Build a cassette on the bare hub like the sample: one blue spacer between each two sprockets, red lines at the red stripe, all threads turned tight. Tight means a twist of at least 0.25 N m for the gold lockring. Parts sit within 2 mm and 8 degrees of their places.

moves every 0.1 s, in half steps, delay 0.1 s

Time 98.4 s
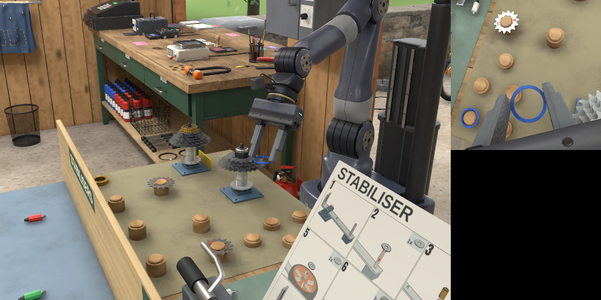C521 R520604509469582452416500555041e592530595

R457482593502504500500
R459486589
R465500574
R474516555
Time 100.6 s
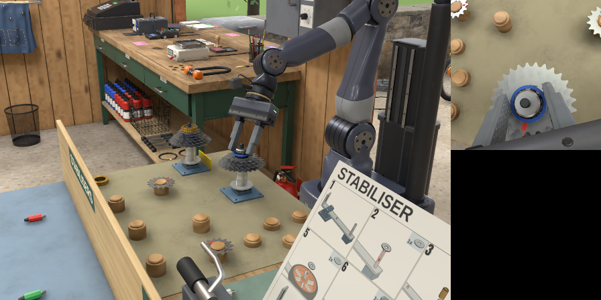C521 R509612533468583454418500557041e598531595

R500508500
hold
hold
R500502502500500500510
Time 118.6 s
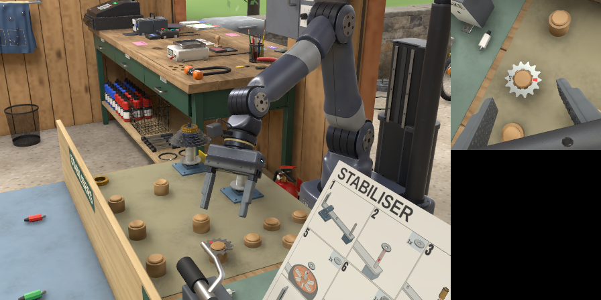C521 R500620469478581446407500538074e564538562

R496530473498494500500
R497520490
hold
hold
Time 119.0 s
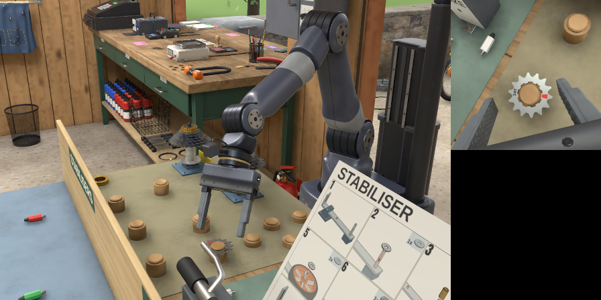C521 R499626463480581445406500534074e559543555

hold
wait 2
R499498504
hold
hold
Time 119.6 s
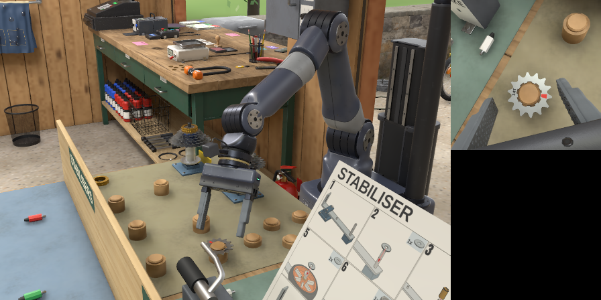C521 R499626464480581445406500534074e559543555

hold
R498508498
R497518494
R497522492
R495520493
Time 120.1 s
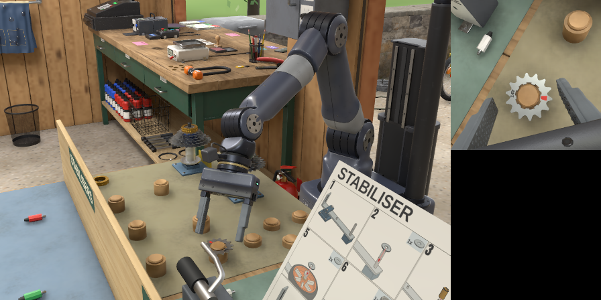C521 R498629463480581445406500534074e558544554

R497516495
R499512496
hold
hold
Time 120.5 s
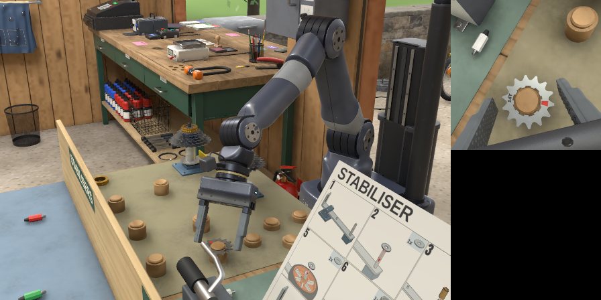C521 R498633461480581445406500534074e557545552

R500498502500502500468
hold
hold
hold
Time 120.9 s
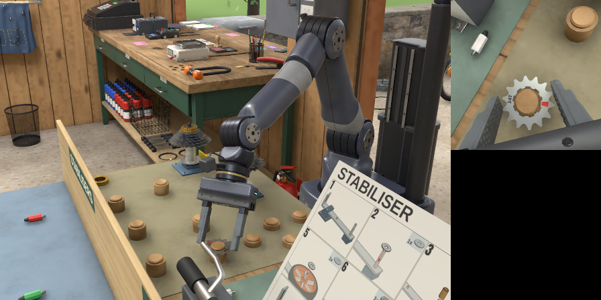C521 R498633461480581445406500535058e557546552

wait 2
R500496502
R499484504
R501470504500504500500
R501456506500514500500
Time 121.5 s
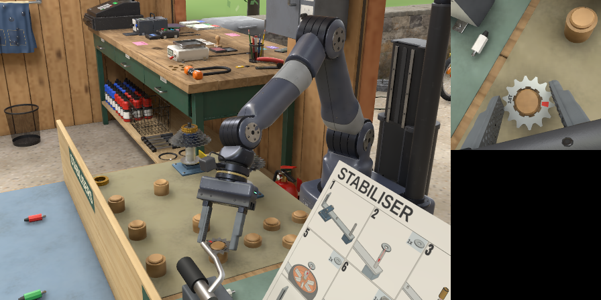C521 R498632461480581445406500535057e557545552

R503448510500524500500
R503442521500532502500
R506442529500536502500
R507446537500538500500
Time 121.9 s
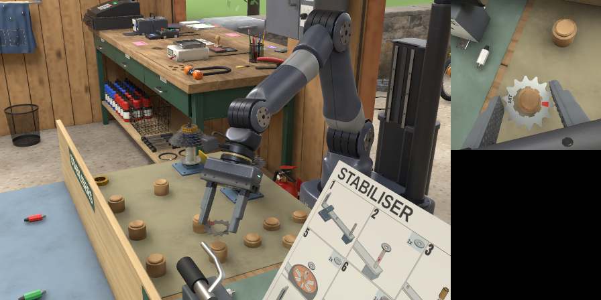C521 R498621463471581449413500550057e562541556

R506456543500538500500
R505464549500538500500
R507472551500538500500
R509476554500540500500
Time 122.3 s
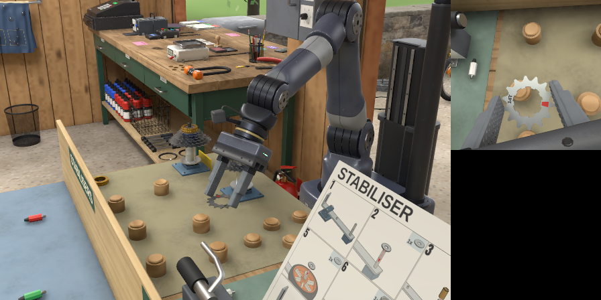C521 R499612472458581459430500572057e569537562

R509482554500540500500
R509486554500538500500
R507490553500538500500
R507492553500538500500
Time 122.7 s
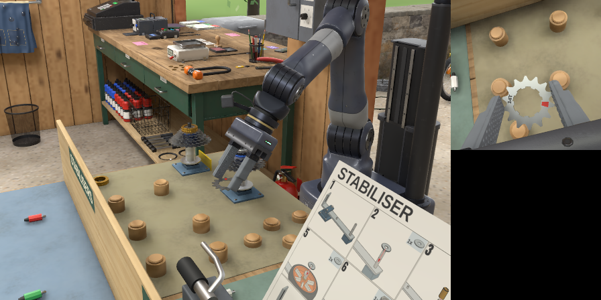C521 R501608483448581473454500589057e574534568

R509492554500538500500
R509492554500538500500
R508492556500540500500
R508492556502540500500
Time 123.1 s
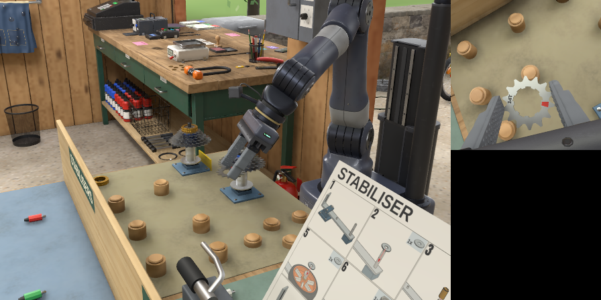C521 R503606493443581486478500597057e577533571

R509492554502538500500
R509492554500538500500
R508492556500538500500
R508492558500538500500
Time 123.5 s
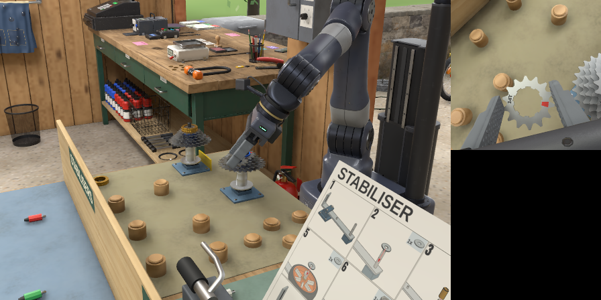C521 R505604506441581506511500599057e579532573

R508492558500538500500
R508492560500538500500
R510492562500538500500
R509490564500538500500
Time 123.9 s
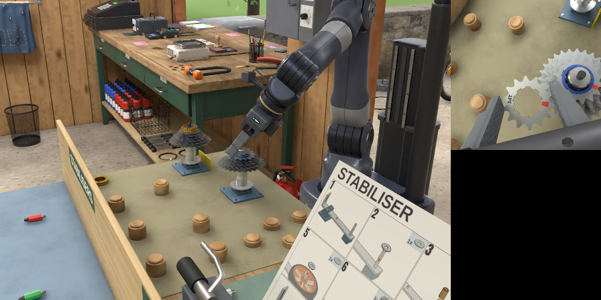C521 R506603519446581522538501592057e580532576

R509492566502536500500
R510504562502530498500
R509516554500522498500
R506524531500510500500
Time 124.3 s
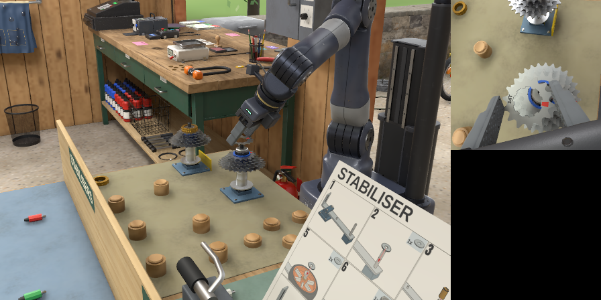C521 R508602532454581536561500579057e581531579

R503526510
R500518502
hold
hold
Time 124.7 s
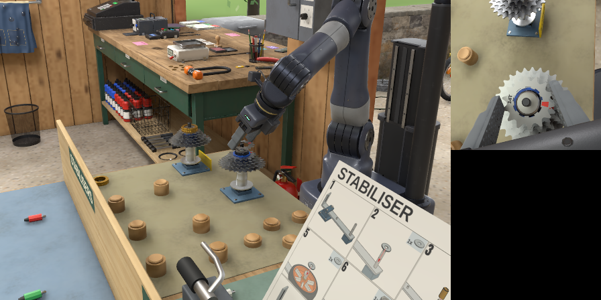C521 R509607536455581538565500576057e581531579

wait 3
R500500500
hold
R500500500
hold
hold
R500502500498500500500
R500506500
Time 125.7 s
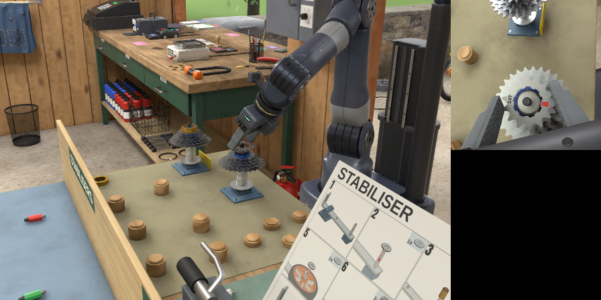C521 R509608536455581538564500576057e581531579

R500508502496500499500
R500510502
R502510502
R500512502
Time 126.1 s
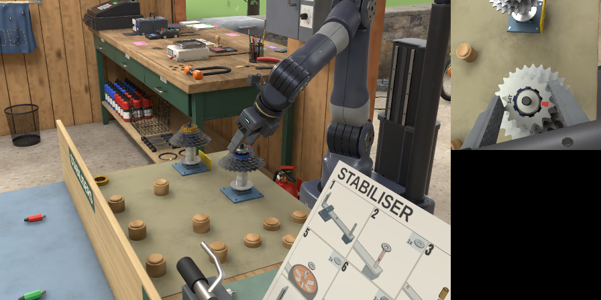C521 R509610536455582536564501576057e581531579

R500510502
R500510502
R500506502
hold
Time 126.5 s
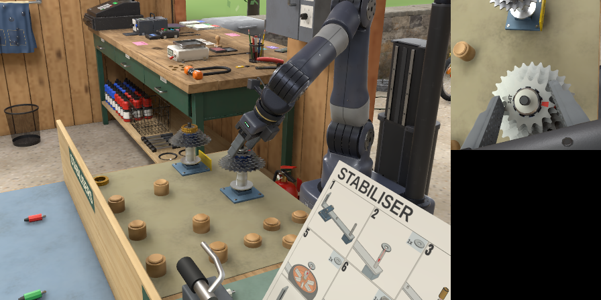C521 R509612536455582536564501576057e580531579

hold
R500500502500500500510
R500500502500500500508
hold
hold
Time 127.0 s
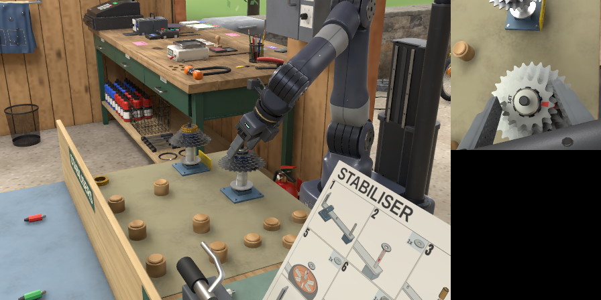C521 R509612536455582536564501576065e580532579

R500494500
R500478500
R490466503500498500500
R467464507500494500500
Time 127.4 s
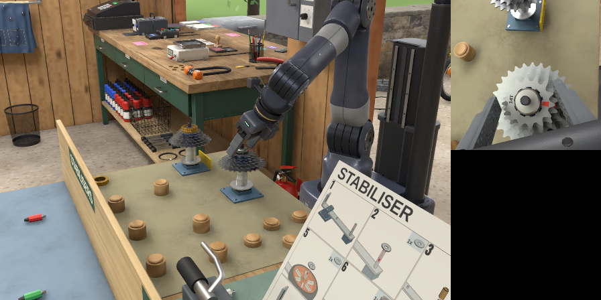C521 R509611536455582536564501576065e581531579

R438474511500486500492
R415494514500478500500
R401512516500474500500
R399522518500472500500
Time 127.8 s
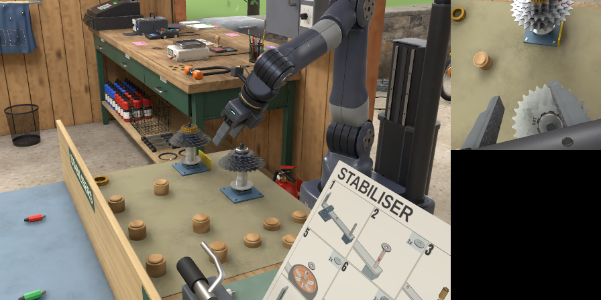C521 R497605538452582532557501583057e579532579

R399524518500468500500
R401524516500468500500
R401524516498468500500
R399524516498466500500
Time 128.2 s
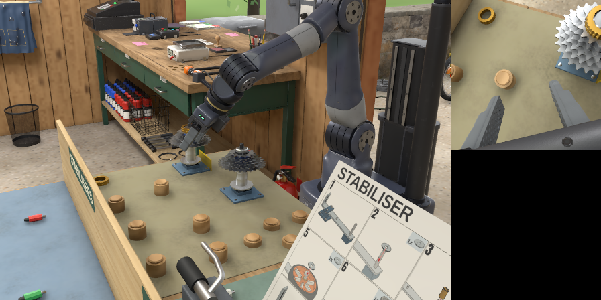C521 R475610541447582521537500593057e570533577

R399524516500466500500
R401524516500466500500
R399526516500466500500
R401526514500468500500
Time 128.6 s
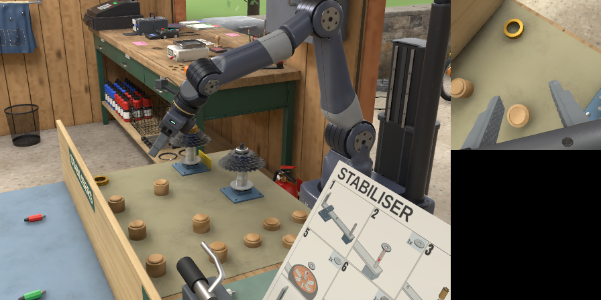C521 R453615545444583507513500599057e557537575

R403530515500468500500
R405534515498470500500
R411538514498474500500
R428540510500478502500
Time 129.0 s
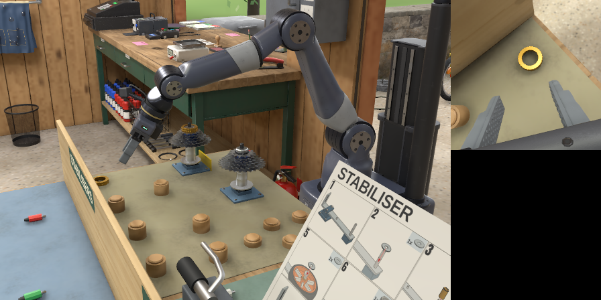C521 R431622548445583494489500599057e540546576

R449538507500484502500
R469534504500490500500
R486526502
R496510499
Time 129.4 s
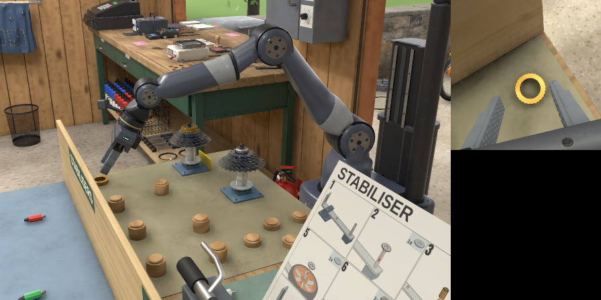C521 R419631550446583487477500597057e529554576

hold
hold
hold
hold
